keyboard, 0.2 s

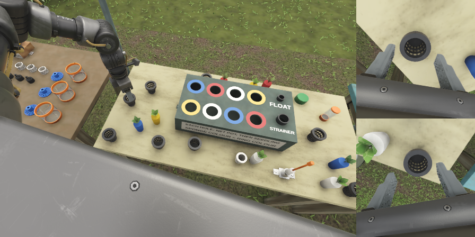R 656 615 76, 0 100 0, 92 0 38, 66. L -234 633 487, 0 100 0, 52 0 -86, 66. Base. Camera 715, 0 87 49, 100 0 0

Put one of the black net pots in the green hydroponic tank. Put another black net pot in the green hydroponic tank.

R> d2 f15 s2 L> f1 w1
